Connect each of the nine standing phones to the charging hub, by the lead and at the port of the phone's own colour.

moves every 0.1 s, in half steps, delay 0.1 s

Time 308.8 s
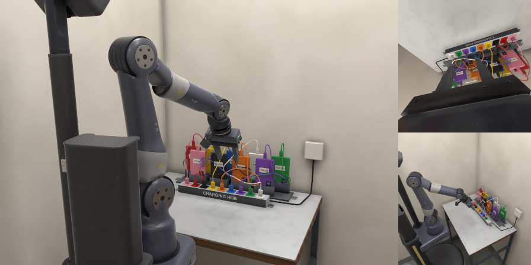C513 R524597556521587545410500543060e459507478

hold
hold
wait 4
R501500502
R501502502
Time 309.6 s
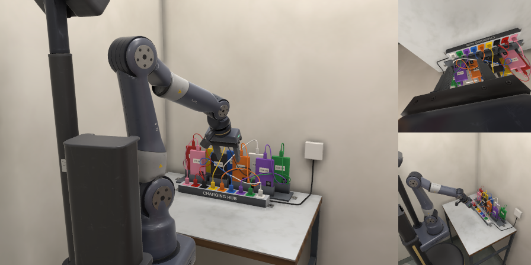C513 R524597557522587545410500543059e459507478

hold
R500500500
hold
hold
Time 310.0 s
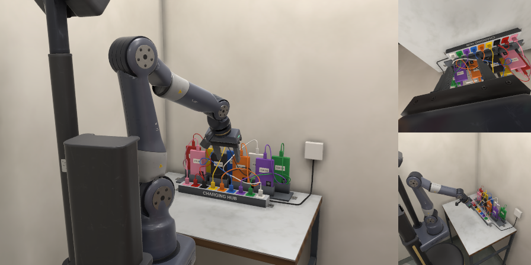C513 R524597557522587545410500543059e459507478

hold
hold
hold
hold
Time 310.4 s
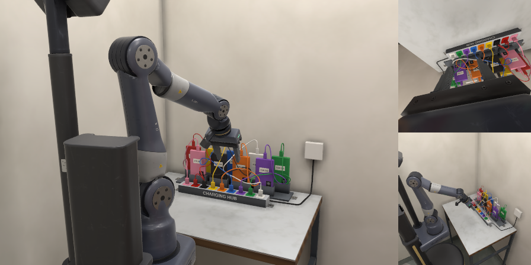C513 R524597557522587545410500543059e459507478

hold
hold
hold
hold
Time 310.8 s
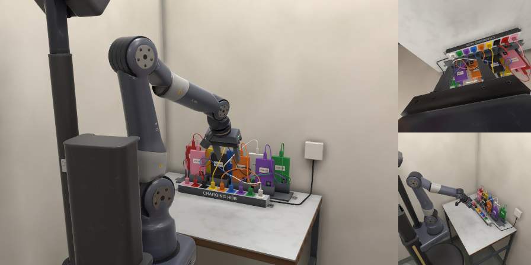C513 R524597557522587545410500543059e459507478

done
